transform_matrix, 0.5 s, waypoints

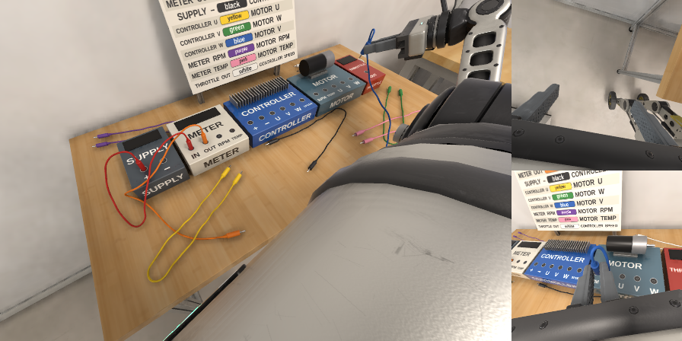R 318 -666 220, 86 18 -47, 21 -98 0, 11. L 294 429 216, 20 -3 -98, -15 -99 0, 110. Base. Head -43 54. Camera 93 -49 480, 43 -39 -81, -68 -73 0
right matrix: 0.462 0.208 0.862 0.318 0.097 -0.978 0.185 -0.666 0.881 -0.002 -0.472 0.220; gripper: 0.011
left matrix: 0.970 -0.147 0.196 0.294 -0.143 -0.989 -0.032 0.429 0.198 0.003 -0.980 0.216; gripper: 0.110
base: 0.000 0.000 0.000
head: -0.745 0.949

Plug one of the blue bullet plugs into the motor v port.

right matrix: 0.564 0.005 0.826 0.364 0.004 -1.000 0.003 -0.736 0.826 0.002 -0.564 0.175; gripper: 0.000
